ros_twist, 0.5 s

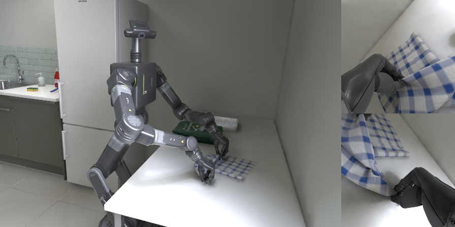R 474 -201 817, -1 0 -100, 91 41 -1, 2, tips 15 34 126, 22 51 126, 4 50 126, -13 47 122, -28 49 110. L 516 37 853, 3 -1 -100, -96 26 -3, 0, tips 14 -36 126, 21 -50 125, 3 -51 126, -12 -47 121, -28 -49 109. Base. Camera 629 -1311 1450, -29 92 -26, 95 31 4

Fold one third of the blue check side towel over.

right_twist: {linear: {x: 0.037, y: 0.005, z: 0.100}, angular: {x: 0.04, y: -0.08, z: -0.05}}
right_gripper: {position: 0.000}
right_thumb: {thumb_x: 0.002, thumb_y: 0.012, thumb_z: -0.006}
right_index: {index_x: -0.002, index_y: -0.006, index_z: -0.002}
right_middle: {middle_x: 0.000, middle_y: -0.005, middle_z: -0.003}
right_ring: {ring_x: 0.000, ring_y: 0.000, ring_z: 0.000}
right_little: {little_x: 0.000, little_y: 0.000, little_z: 0.000}
left_twist: {linear: {x: 0.016, y: 0.012, z: 0.057}, angular: {x: -0.02, y: -0.07, z: 0.01}}
left_gripper: {position: 0.000}
left_thumb: {thumb_x: 0.000, thumb_y: 0.000, thumb_z: 0.000}
left_index: {index_x: 0.000, index_y: 0.000, index_z: 0.000}
left_middle: {middle_x: 0.000, middle_y: 0.000, middle_z: 0.000}
left_ring: {ring_x: 0.000, ring_y: 0.000, ring_z: 0.000}
left_little: {little_x: 0.000, little_y: 0.000, little_z: 0.000}
cmd_vel: {linear: {x: 0.000, y: 0.000}, angular: {z: 0.000}}
